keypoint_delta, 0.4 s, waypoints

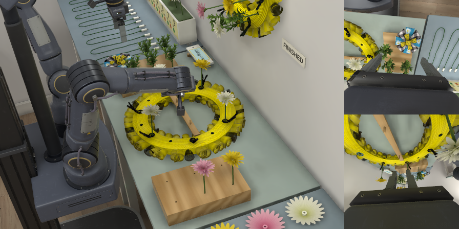R -85 966 1389, -12 68 73, -99 0 -15, 25. L -293 902 1723, 0 100 0, -32 0 95, 110. Base. Camera 1136, -6 61 79, 99 10 0

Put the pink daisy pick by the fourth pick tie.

R543468357499502498499502498 L500500500500500500500500500 B500500500
